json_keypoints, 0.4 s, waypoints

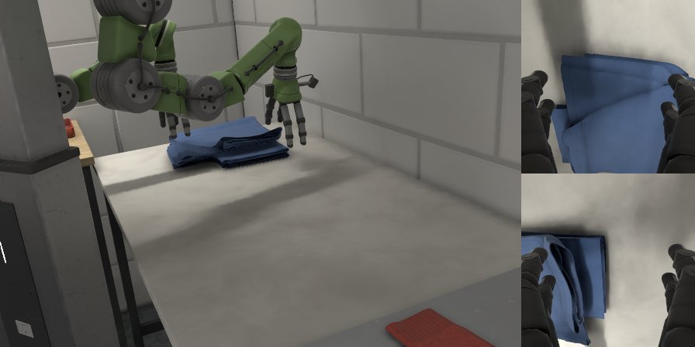R 509 -272 86, 14 16 -98, -64 -74 -21, 126, tips 18 -74 147, 18 74 147, -18 74 147, -18 -74 147. L 403 13 110, 0 0 -100, 65 76 0, 126, tips 19 74 147, 18 -74 147, -18 -74 147, -18 74 147. Base. Camera -718 -906 452, 81 48 -33, 48 -87 -9
{"right": {"points": [492.6, -290.3, 203.9, 555.3, -217.4, 101.5, 462.4, -326.0, 71.4], "thumb": [18.3, -74.2, 146.7], "index": [18.4, 74.0, 146.8], "middle": [-18.4, 73.8, 146.9], "ring": [-18.4, -73.8, 147.0]}, "left": {"points": [403.6, 13.2, 230.3, 450.9, 68.9, 110.3, 355.9, -42.2, 110.4], "thumb": [18.6, 73.7, 146.7], "index": [18.4, -74.2, 146.6], "middle": [-18.4, -73.8, 146.7], "ring": [-18.4, 74.2, 146.9]}, "base": [0.0, 0.0, 0.000]}

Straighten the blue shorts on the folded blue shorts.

{"right": {"points": [483.8, -288.5, 206.8, 540.8, -222.5, 104.5, 464.3, -311.9, 75.9], "thumb": [18.3, -58.0, 146.0], "index": [18.4, 57.0, 146.3], "middle": [-18.4, 57.0, 146.3], "ring": [-18.4, -57.0, 146.4]}, "left": {"points": [403.7, 13.2, 230.1, 451.0, 68.9, 110.1, 356.1, -42.2, 110.1], "thumb": [18.6, 74.1, 146.6], "index": [18.4, -73.7, 146.7], "middle": [-18.4, -73.7, 146.8], "ring": [-18.4, 74.1, 147.0]}}
